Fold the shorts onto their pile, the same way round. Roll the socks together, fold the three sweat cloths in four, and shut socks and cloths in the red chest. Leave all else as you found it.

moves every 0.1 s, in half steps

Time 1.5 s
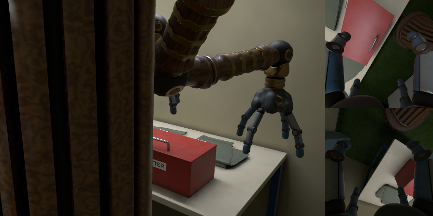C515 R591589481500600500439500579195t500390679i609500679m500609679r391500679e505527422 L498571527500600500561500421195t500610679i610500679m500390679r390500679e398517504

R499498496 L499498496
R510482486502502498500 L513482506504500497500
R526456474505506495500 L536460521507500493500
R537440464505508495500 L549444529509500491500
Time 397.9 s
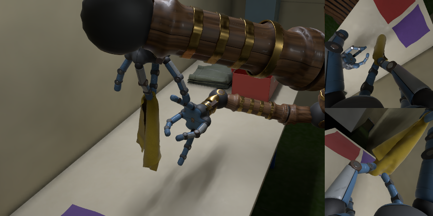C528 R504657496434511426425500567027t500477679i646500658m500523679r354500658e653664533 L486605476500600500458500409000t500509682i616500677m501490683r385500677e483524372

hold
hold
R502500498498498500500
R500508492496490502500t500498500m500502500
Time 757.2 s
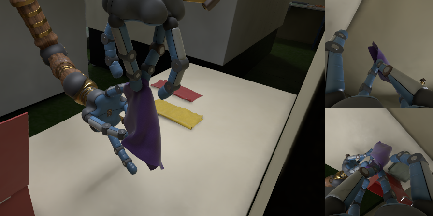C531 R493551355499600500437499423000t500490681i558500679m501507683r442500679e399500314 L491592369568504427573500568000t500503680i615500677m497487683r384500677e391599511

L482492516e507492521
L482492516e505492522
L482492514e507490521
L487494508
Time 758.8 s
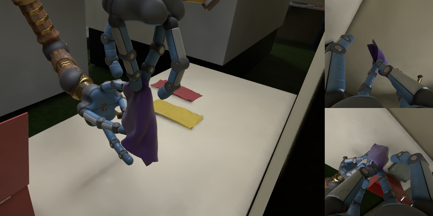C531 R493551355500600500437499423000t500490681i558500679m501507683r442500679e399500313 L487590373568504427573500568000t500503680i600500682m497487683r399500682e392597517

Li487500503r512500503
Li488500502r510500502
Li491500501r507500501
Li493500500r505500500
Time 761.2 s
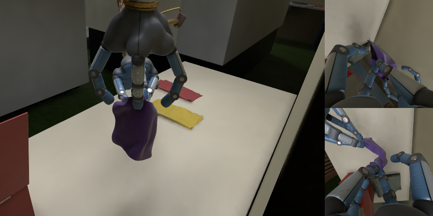C531 R492566364501600505506505400000t500490681i558500679m501507683r442500679e398509313 L493590396519543411598498520000t500502680i560500679m497487683r437500680e452513548

R495524513506472497500e503516508 L516500530519522504500r503500499
R495526513506474497500e505518509 L515502528519522504500
R495528511504476498500e503516508 L515504522518520502500
R497528510504476496500 L518506516520520500500
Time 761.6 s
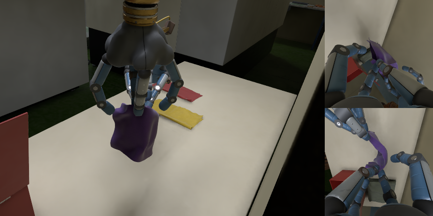C531 R492572367501600509526508404000t500490681i558500679m501507683r442500679e398512313 L497591402504554416600499504000t500502680i560500679m497487683r440500679e461490538

R497528512503476494500 L518506514520520498500
R495530513503476494500 L518506514520520498500
R495530513503476494500 L516508514520518498500
R495528513503476494500 L518506514520518498500
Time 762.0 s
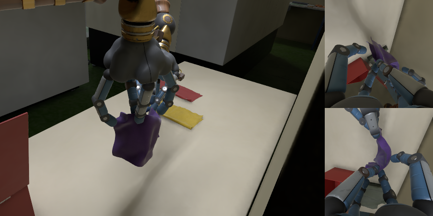C531 R492579370503599512544509411000t500490681i558500679m501507683r442500679e397517313 L501594406493566425599498489000t500502680i560500679m496487683r440500679e467475524

R495528513503476494500 L518504514520520498500
R495530513503476494500 L518506512520520498500e519474437
R495530511503476494500 L516508512520520498500e516488448
R497530512503478492500 L516508514520518496500e515494452
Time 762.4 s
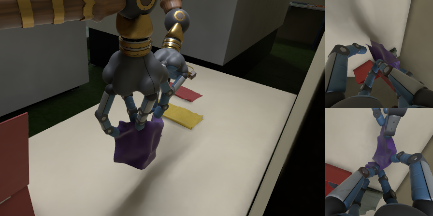C531 R492586373505599515561509421000t500490681i558500679m501507683r442500679e395521313 L505596410484576437597499474000t500502680i560500679m496486683r440500679e470468512

R497532512503480492500 L515510510517516494500e515498452
R497534510501482492500 L515514504517516494500e515504452
R497536510501482492500 L514516502519516492500e515508454
R495538511501482492500 L512516503519516492500e513510458
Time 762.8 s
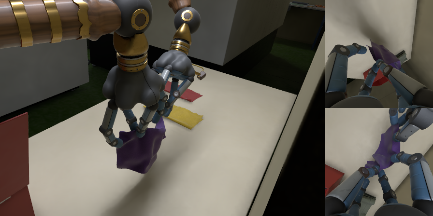C531 R492594376509598517572506431000t500490681i558500679m501507683r442500679e394526313 L509600412480584449593499462000t500502680i560500679m496486683r440500679e472467504

R497536510501484492500 L513516505517516492500e513514460
R497536512503484492500 L512518503517516492500e513520460
R497538512503482492500 L513518505517516492500e512520462
R497536510501484494500 L510514503515514492500e510518467
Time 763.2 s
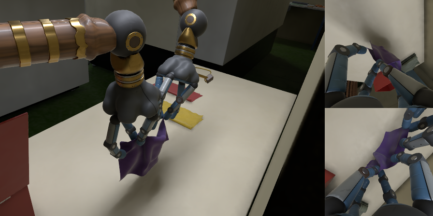C531 R492603378512597520581502441000t500490681i558500679m501507683r442500679e392532313 L512604413480591463587500451000t500502680i560500679m496486683r440500679e474469497

R497520506500490496500 L508506501511508495500e507512475
Le506510481
L496498500
Lm504540472
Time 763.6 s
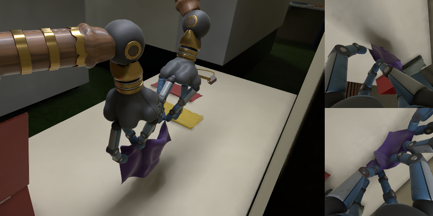C531 R492606379512597520584501445000t500490681i558500679m501507683r442500679e392533314 L514606414480593468585500448000t500502680i560500679m496486683r440500679e475470495

hold
hold
hold
hold
hold
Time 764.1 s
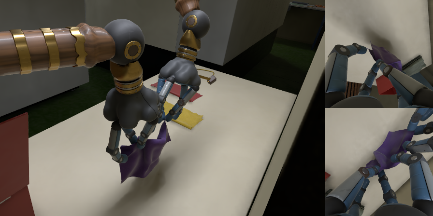C531 R492606379512597520583501445000t500490681i558500679m501507683r442500679e392533314 L514606414480593468586500448000t500502680i560500679m496486683r440500679e475469495

hold
R473502511 L476500515e499512522
R450506524e486510487 L453504532502500498500e493510547
R441506531e484512486 L444502539e490510554
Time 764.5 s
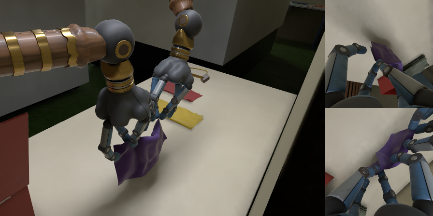C531 R486607383513597520583501445000t500490681i558500679m501507683r442500679e390534312 L508607418481593469586500448000t500502680i560500679m496486683r440500679e474469500

R441504531e487514489 L446500537502500498500e490512552
R441508529498500502500 L446504535504502498500e490516550
R445508529 L448506534504502500500e488518552
R445508529 L450504534504500500500e486520554
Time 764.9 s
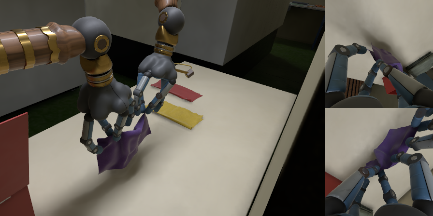C531 R474608390512597519583500445000t500490681i558500679m501507683r442500679e386537308 L496608427482594471585500448000t500502680i560500679m496486683r440500679e470470512

R445506529 L450504536e486518550
R451504526 L453502530502500500500e487520544
R458504523498500502500 L458502523502500500500e489524540
R462502521 L462502519502500500500e490524533
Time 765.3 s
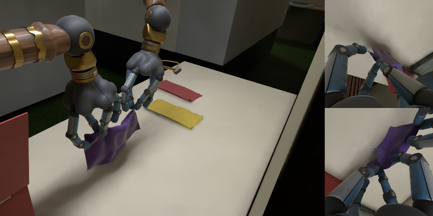C531 R464610395512598518583500444000t500490681i558500679m501507683r442500679e383540307 L487608433483595473585500448000t500502680i560500679m496486683r440500679e467472523

R464502520 L462502521502500500500e489518529
R462502521498498502500 L462502521502500500500e491510523
R460502523 L462502521502500498500e492500515
R462502521 L460502521504500498500e490508521
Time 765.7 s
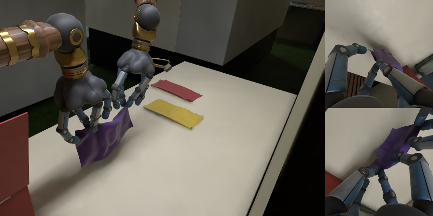C531 R456611400511598517584501445000t500490681i558500679m501507683r442500679e382541307 L479610438485595474586500448000t500502680i560500679m496486683r440500679e464472529

R462502521 L460502521e489518525
R464502520498500502500 L462502521502500500500e489512525
R462502521 L462502521502502500500e487516528
R462502521 L462502521e485522530
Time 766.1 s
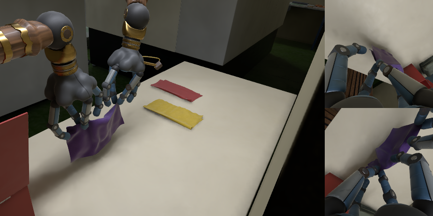C531 R448611405510598517584501445000t500490681i558500679m501507683r442500679e382543307 L471610442485596476585500448000t500502680i560500679m496486683r440500679e461474535

R464504520 L466504518502500500500e489516523
R483508510 L483506508e499512506
R500512498 L498510498e507516493
R507514491 L505514493e511518489
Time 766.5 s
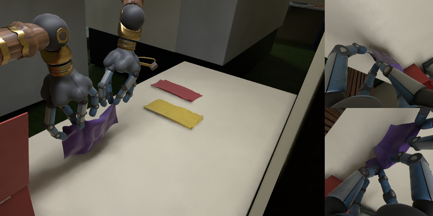C531 R446614406510598517584501445000t500490681i558500679m501507683r442500679e381545308 L469612444485596476585500448000t500502680i560500679m496486683r440500679e459477538

R507514493 L507514491e511522489
R507514493 L507514493e509522491
R507512493 L507512495502500498500e509518491
R513512490 L513512490e511520489
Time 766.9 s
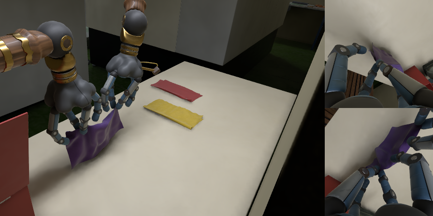C531 R448617405510598517584501445000t500490681i558500679m501507683r442500679e381546308 L471616442485596477585500448000t500502680i560500679m496486683r440500679e461480536

R520512486 L520512484e514520484
R524514481 L524514481e514520484
R524514483 L526514483e514520482
R522514485 L522514483
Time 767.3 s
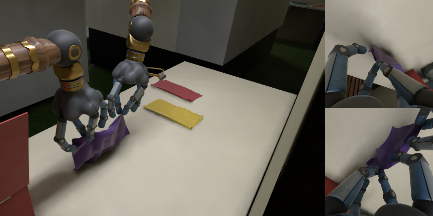C531 R454621401509598517584501445000t500490681i558500679m501507683r442500679e381546309 L477619439485596477585501448000t500502680i560500679m496486683r440500679e464484532

R522512483 L522512483
R522512483 L524512483
R522512483 L524512483
R524518483 L522516483
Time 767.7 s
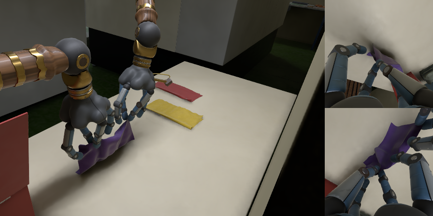C531 R460624397509598517584501445000t500490681i558500679m501507683r442500679e381546310 L483623435485596477585501448000t500502680i560500679m496486683r440500679e466488529

R524522483 L524520483
R524522483 L524524483
R524522481 L524524483
R524522481e511498511 L524522483
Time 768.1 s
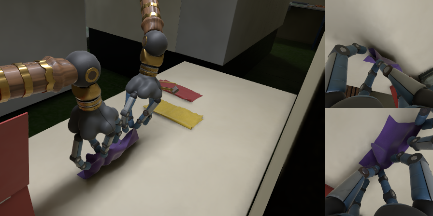C531 R466630394509598517584502445000t500490681i558500679m501507683r442500679e382548312 L489628432485596477585501448000t500502680i560500679m496486683r440500679e469494524

R524522483 L524522483
R524522483 L524522483
R524524483 L524522483
R524522483 L524522483
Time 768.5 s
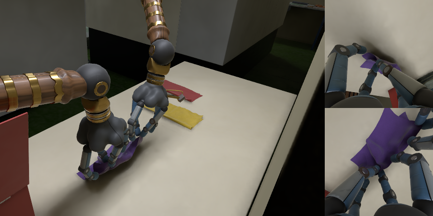C531 R472635390509598517584502445000t500490681i558500679m501507683r442500679e384548314 L495634428485596477585501448000t500502680i560500679m496486683r440500679e471501520

R524522483 L524522483
R524522483498500498500 L524522483
R524522483 L524522483
R524522483 L524524481
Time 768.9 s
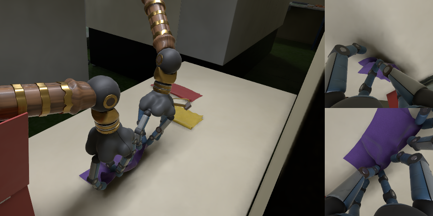C531 R478641386509598516584501445000t500490681i558500679m501507683r442500679e386549318 L501640424485596477585501448000t500502680i560500679m496486683r440500679e472507514

R522522483e514500520 L522520483
R511512489e510498513 L511512491
R502502496e505498505
hold
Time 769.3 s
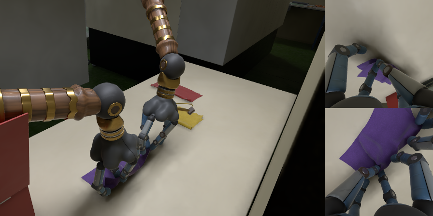C531 R481643385510598516584501445000t500490681i558500679m501507683r442500679e387549320 L504642423485596477585500448000t500502680i560500679m496486683r440500679e473511511

L498496498
hold
L498498498
hold
L500498498
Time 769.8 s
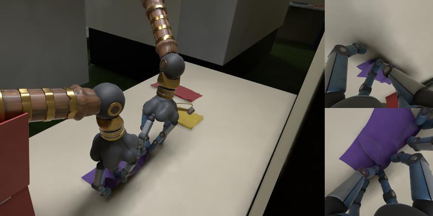C531 R481643385510598516584501445000t500490681i558500679m501507683r442500679e387549320 L504642422486596477585500448000t500502680i560500679m496486683r440500679e473510511

hold
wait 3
Lt500509504m504495501
hold
Lt500509504m504495501
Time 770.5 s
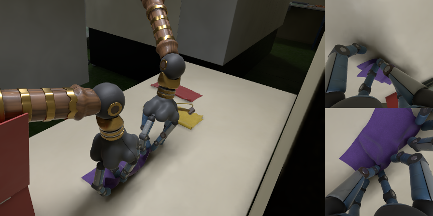C531 R481643385510598516584501445000t500490681i558500679m501507683r442500679e387549320 L504642422486596477585500448002t500506682i560500679m498485683r440500679e473511511

Lt500510504m502495501
Lt500510503m500495500
Lt500510503m500495501
Lt500510503m500495501
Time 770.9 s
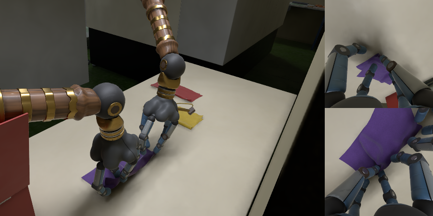C531 R481643385510598516584501445000t500490681i558500679m501507683r442500679e387549320 L504642422486596477585500448019t500518686i560500679m500479683r440500679e473511511

Lt500510502m500495500
Lt500510502m500495500
Lt500509501m500495500
Lt500509501m500495500
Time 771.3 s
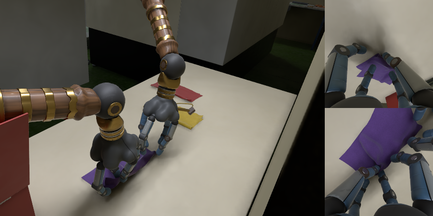C531 R481643385510598516584501445000t500490681i558500679m501507683r442500679e387549320 L504642422486596477585500448037t500530689i560500679m500474684r440500679e473511511

Lt500509501m500495500
Lt500509501m500495500
Lt500509500m500495500
Lt500509500m500495500
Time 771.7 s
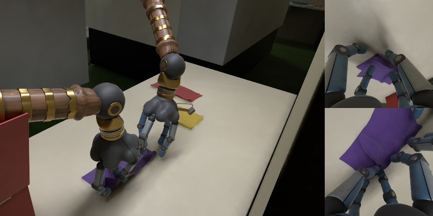C531 R481643385510598516584501445000t500490681i558500679m501507683r442500679e387549320 L504642422486596477585500448053t500541690i560500679m500468684r440500679e473511511

L496498500t500508499m500495499
Lt500507499m500495500
Lt500507498m500495499
L498496500t500504498
